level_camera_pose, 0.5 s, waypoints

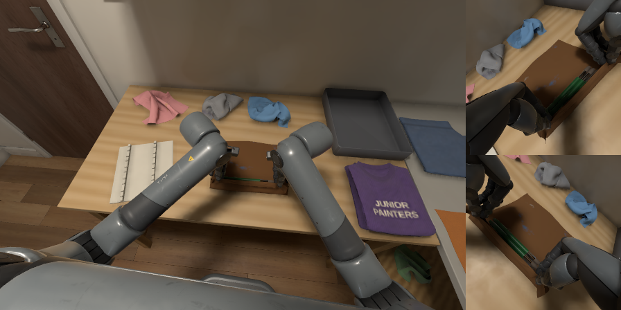R 144 591 316, -4 91 -41, -8 40 91, 0, tips 16 37 125, 24 50 125, 6 50 126, -13 48 121. L -41 591 336, -3 91 -41, -27 -41 -87, 0, tips 16 -38 125, 24 -48 124, 6 -49 125, -13 -47 121. Base. Head 8 55. Camera 650, 0 82 57, 100 0 0
R536648329496591459492540591000t500500500i500500500m500500500r500500500 L490648334497591459473459413000t500500500i500500500m500500500r500500500 B500500500 E500500

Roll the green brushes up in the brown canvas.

R537649333496587451492549587000t502520493i499490496m500493497 L490649338495587451474452416000t502482494i499508497m500505498r500499500
